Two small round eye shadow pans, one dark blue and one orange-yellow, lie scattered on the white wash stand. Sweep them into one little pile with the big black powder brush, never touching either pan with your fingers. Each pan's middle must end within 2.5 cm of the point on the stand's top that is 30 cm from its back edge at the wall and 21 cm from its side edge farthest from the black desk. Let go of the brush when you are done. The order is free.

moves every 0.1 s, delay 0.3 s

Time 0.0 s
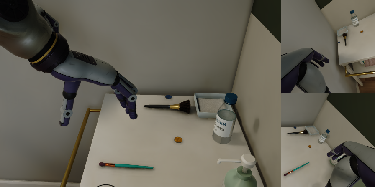C535 R480583352500600499592500538106t516488636i528615637m505616638r482616634 L417587452501600500407501462106t517512636i528385637m505384638r482384634

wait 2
Lr501510502
Lr504541499
Lr506569479
Lr505568459
Lr503540464
hold
Lr500505490
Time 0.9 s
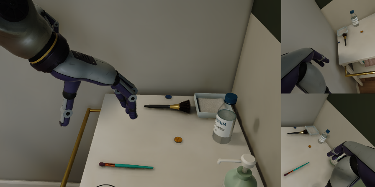C535 R480583352500600499592500538106t516488636i528615637m506616638r482616634 L417587452501600500407501462106t517512636i528385637m505384638r487441625

Lr500503491
L508500501500499500500t500494501i499506501m500506500
L519500503499497499500t500489501i499511501m500512500
L533501505499495498500t500488501i499512500m500512500
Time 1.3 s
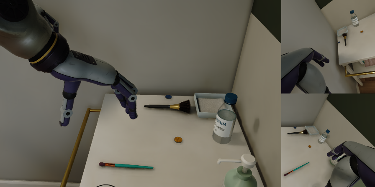C535 R480583352500600499592500538106t516488636i528615637m506616638r482616634 L417587452501600500407501462106t517512636i528385637m505384638r489467595

L544501507499494497500t500488500i499510500m500512500
L552504506498493496500t500488500i499510500m500512500
L553506506498492495500t500489500i499511500m500512500
L554508505498492495500t500488500i499510500m500512500
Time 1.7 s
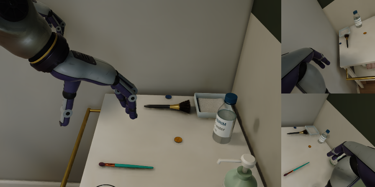C535 R480583352500600499592500538106t516488636i528615637m505616638r482616634 L428588453502600499410502457087t517501637i527397638m505396638r489469588

L553510504499492495500t500489500i499510500m500512500
L552513503499492495500t500490500i499511500m500512500
L552516502498492495500t500491500i499512500m500507500
L551518500498492494500t500492500i499506500m500505500
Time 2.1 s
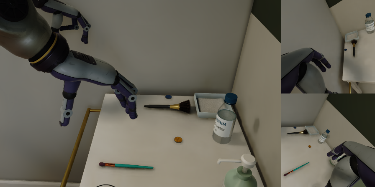C535 R480583352500600499592500538106t516488636i528615637m506616638r482616634 L448590455508600496415505448062t517488637i526409638m505410638r489469588

L550521499498492494500t500497500i500504500m500503500
L549524498498491493500t500501500i500502500m500501500
L549527497498491493500t500496499i500505499m500504499r500501498
L545529496498491493500t500498500i500501500m500501500r500501500
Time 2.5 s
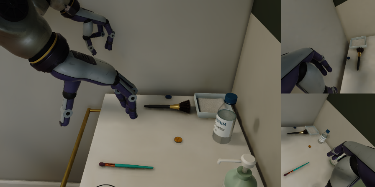C535 R481583352500600499592500538106t516488636i528615637m505616638r482616634 L471597456515599494422508438038t517476637i525422638m505421638r489469588

L544533494498491493500
L542535492498491492500r500500501
L539537491498491492500i500499500
L535540490498491492500
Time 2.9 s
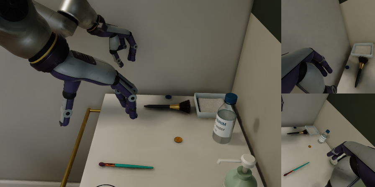C535 R480583352500600499592500538106t516488636i528615637m505616638r482616634 L494610454525596493433512427032t517473637i525425638m505424638r489470588

L531540489497491491500
L524536489498492492500
L516529491499494494500
L509516495499497496500
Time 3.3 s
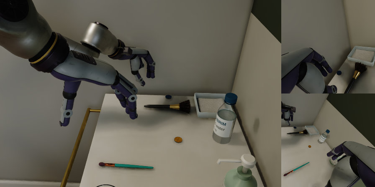C535 R480583352500600499592500538106t516488636i528615637m506616638r482616634 L509625450535593493443515419033t517474637i525424638m506424638r489470588

L504507499
L502501500500499499500
hold
L500500500
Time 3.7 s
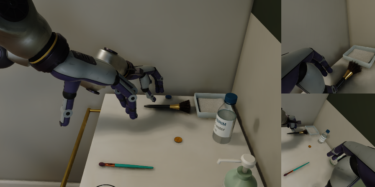C535 R480583352500600499592500538106t516488636i528615637m505616638r482616634 L517637447543590494452517414033t517474637i525423638m505424638r489470588

hold
hold
L500506500
L501516500
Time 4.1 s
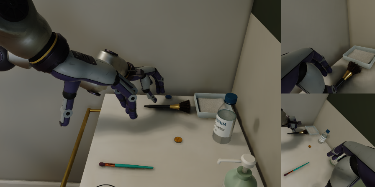C535 R480583352500600499592500538106t516488636i528615637m505616638r482616634 L517637447544590494453518414033t517474637i525423638m505424638r489470588

L501522500
L501521500
L500518500
L500515500
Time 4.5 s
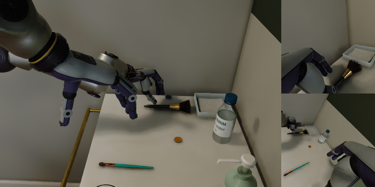C535 R480583352500600499592500538106t516488636i528615637m506616638r482616634 L517640447544590494453518414033t517474637i525423638m505424638r489470588

L500510500
L500508500
hold
hold
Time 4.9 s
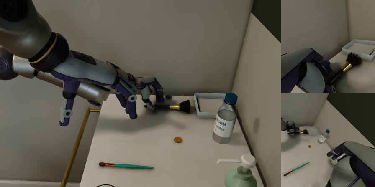C535 R480583352500600499592500538106t516488636i528615637m506616638r482616634 L517648447544589494453518414033t517473637i525423638m505424638r489470588

L500505500t499497500i500505500m500504500
L500503500t499495500i499506500m500505500
L500502500i499506500m500505500
Lt499496500i499506500m500505500
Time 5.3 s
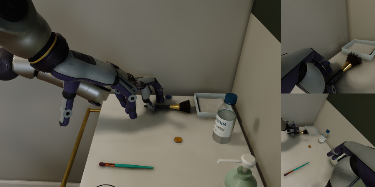C535 R480583352500600499592500538106t516488636i528615637m506616638r482616634 L517648447544589494452517414033t517473637i525424638m506424638r489470588

Lt499496500i499506500m500505500
Lt499496500i499506500m500505500
Lt499496500i499506500m500505500
Lt499495500i499507500m500505500
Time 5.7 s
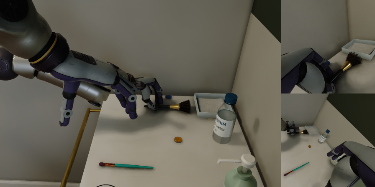C535 R480583352500600499592500538106t516488636i528615637m505616638r482616634 L517648447544590494453517414020t518468637i524432638m505431638r489470588

Lt499500500i500501499m500505500
Lm500505500
Lm500505500
Lt499493498i500505499m500502499
